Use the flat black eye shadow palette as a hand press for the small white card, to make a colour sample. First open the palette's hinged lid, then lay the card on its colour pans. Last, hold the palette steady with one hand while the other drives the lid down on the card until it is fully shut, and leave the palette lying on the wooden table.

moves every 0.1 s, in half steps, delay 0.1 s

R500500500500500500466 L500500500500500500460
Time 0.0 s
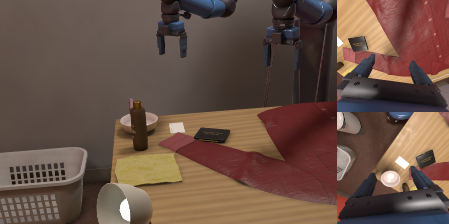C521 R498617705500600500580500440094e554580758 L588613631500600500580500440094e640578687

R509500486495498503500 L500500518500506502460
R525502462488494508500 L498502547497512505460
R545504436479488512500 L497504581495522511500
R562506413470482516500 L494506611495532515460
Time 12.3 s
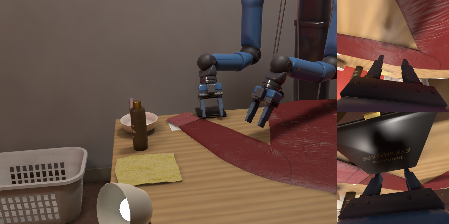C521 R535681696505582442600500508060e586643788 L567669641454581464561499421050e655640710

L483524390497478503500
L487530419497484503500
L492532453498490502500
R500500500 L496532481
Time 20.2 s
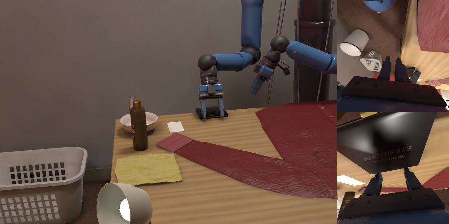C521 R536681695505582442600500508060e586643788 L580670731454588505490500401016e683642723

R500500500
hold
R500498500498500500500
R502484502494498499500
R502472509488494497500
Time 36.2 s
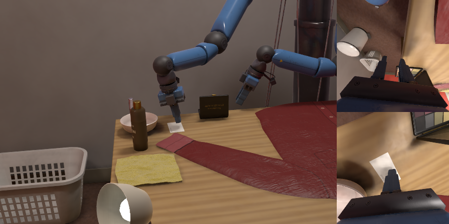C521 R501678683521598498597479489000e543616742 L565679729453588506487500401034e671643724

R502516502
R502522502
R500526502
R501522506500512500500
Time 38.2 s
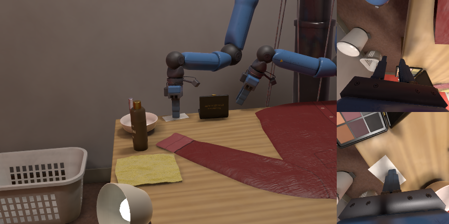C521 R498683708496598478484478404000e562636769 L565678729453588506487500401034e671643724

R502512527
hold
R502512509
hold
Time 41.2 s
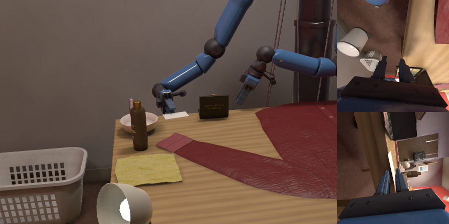C521 R495683721525507403502400494018e544632785 L565678729453588506487500401034e671643724

R505502489500500500500
hold
R502500500
hold
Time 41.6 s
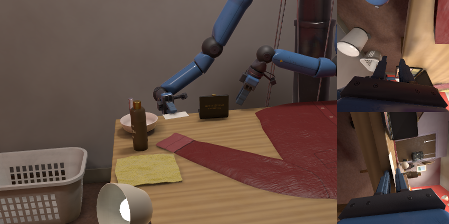C521 R496684718525505403501400495018e543631783 L565678729453588506487500401034e671643724

R500500500500500500482
R500500500
hold
hold
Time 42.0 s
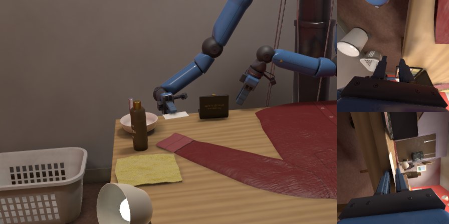C521 R496684719525505403501400495018e543631783 L565679729453588506487500401034e671643724

hold
hold
hold
hold
R500494500
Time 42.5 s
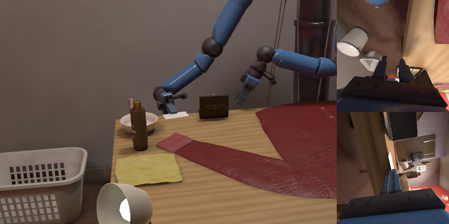C521 R496684719525505403501400496000e543631783 L565678729453588506487500401034e671643724

R502484500
R509476498506504501500
R517470498512508503500
R523468497514508503500
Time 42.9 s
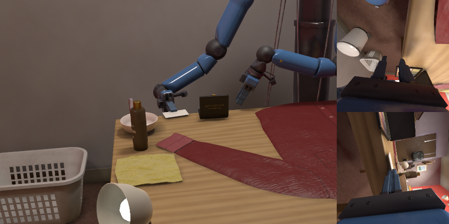C521 R496681718524507403501400493000e550634784 L565679729453588506487500401034e671643724

R529468496518510504500
R538470496524512503500
R544470495526514504500
R553472493531514507500
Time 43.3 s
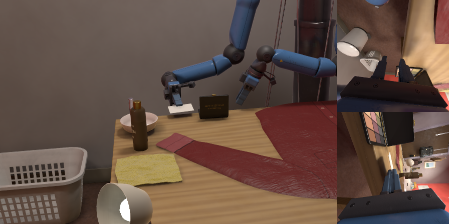C521 R503674718516522404503402478000e570641786 L565679729453588506487500401034e671643724

R570476491540514507500
R582484489544512505500
R586492490546508504500
R579502493543506501500
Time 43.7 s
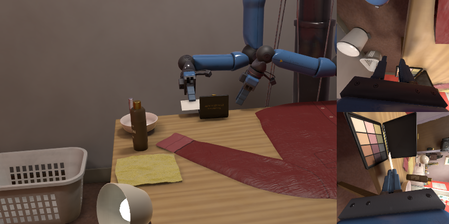C521 R518670716505550413503413450000e592643790 L565678729453588506487500401034e671643724

R571510493535504499500
R557516494525502499500
R536518496
R517518498502498498500
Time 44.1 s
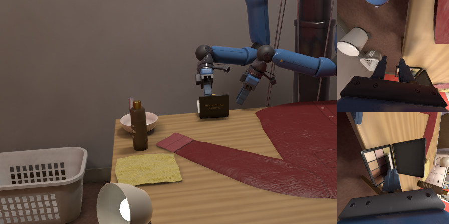C521 R534672714501571430502430429000e600641797 L565678729453588506487500401034e671643724

R506514499
R502508498
hold
R500500500
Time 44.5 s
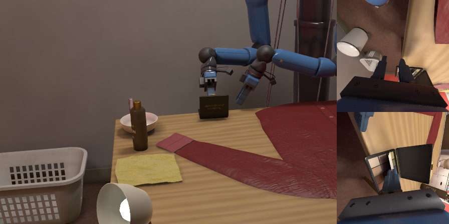C521 R536675714502572431502431428000e601641798 L565678729453588506487500401034e671643724

hold
hold
R496500499500504500500
R494500501
R496500501500502500500
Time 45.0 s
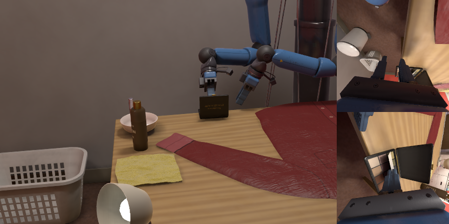C521 R536675714501572431501431428000e601641798 L565678729453588506487500401034e671643724

R498500500500502500500
hold
hold
R500498500500500500513
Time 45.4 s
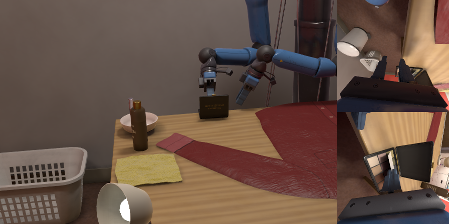C521 R535675714500572431500431428000e601641798 L565679729453588506487500401034e671643724

hold
hold
hold
hold
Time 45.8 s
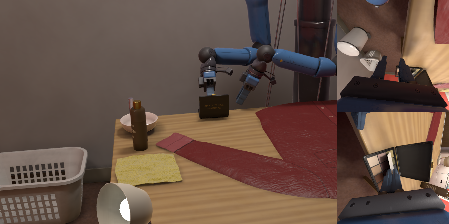C521 R535675714500572431500431428011e601641798 L565678729453588506487500401034e671643724

hold
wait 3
R501502504
R500506510
R499510512
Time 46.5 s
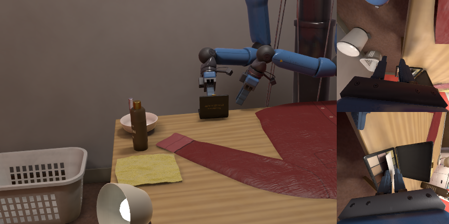C521 R535675714500572431500431428013e602641798 L565679729453588506487500401034e671643724

R501514513
R501514515504500501500
R499514514506500501500
R498508518512500501500
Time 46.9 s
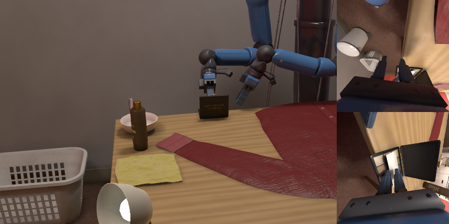C521 R535678717500573431500431427013e603641799 L565678729453588506487500401034e671643724

R499498522516498500500
R499472514512498501500
R497450497506496501500
R494442470502494500500
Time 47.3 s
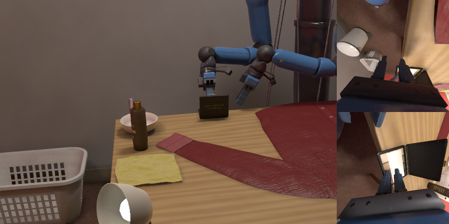C521 R535676721501579438501438421013e602641798 L565679729453588506487500401034e671643724

R489442446498494500500
R486444433498492500500
R484446431498492500500
R488456442498494500500
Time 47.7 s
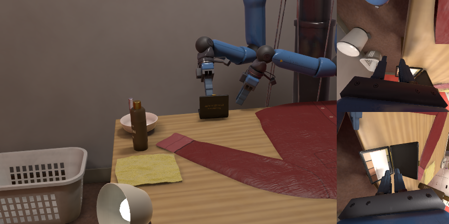C521 R533664711503579438505438422013e592642792 L565678729453588506487500401034e671643724

R492470459498496500500
R496484479
hold
R500498500
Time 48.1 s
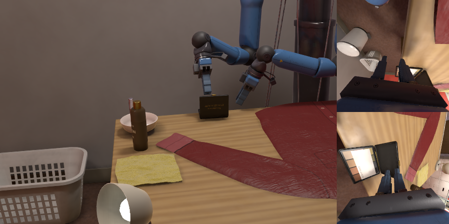C521 R531657701505578438507438422013e584642786 L565679729453588506487500401034e671643724

hold
R500500500500500500511 L498500500500500500482
R501500494 L490506498
R501500486 L480512496500502500500
R499502475 L469520493500504500500
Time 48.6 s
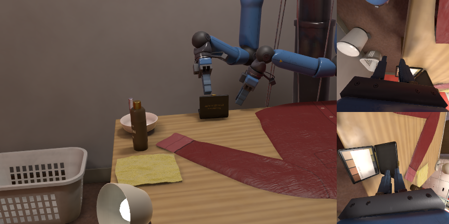C521 R531657701505578438507437422013e583642786 L564679729453588506487500401034e670643724

R500504471 L460524493
R501508476 L464518494500502500500
R500512484 L474510496
R500512492498500500500 L484506499
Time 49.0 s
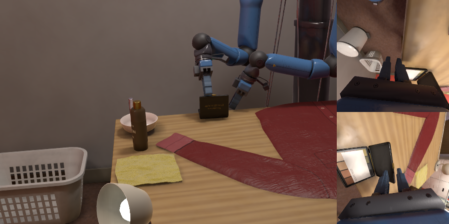C521 R531658695505578438507438422024e581642783 L557683728454588507485500401016e663642724

R502510502 L490504500
R502504519498498500500 L496502501
R499496531496496499500
R499496541496494499500
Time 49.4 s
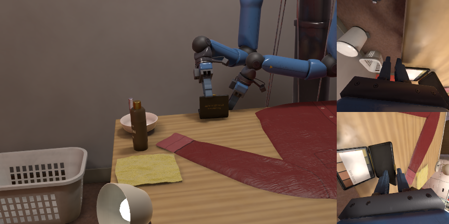C521 R531660696506577437508437423024e582642784 L554685728454588507485500401016e661642724

R500500549496492499500 L498498500
R501508549494490499500
R502516548492488498500
R500520545488488497500 L500500500
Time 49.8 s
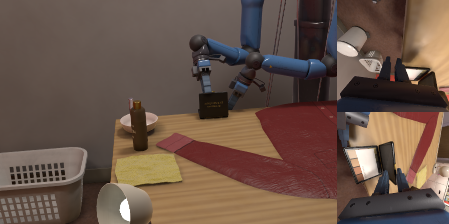C521 R531660706511575434511433426024e586643788 L554684728454588507485500401016e660642724

R501524543484490497500
R500530539482488496500
R500534537482488496500
R503536535481484494500 L498500500
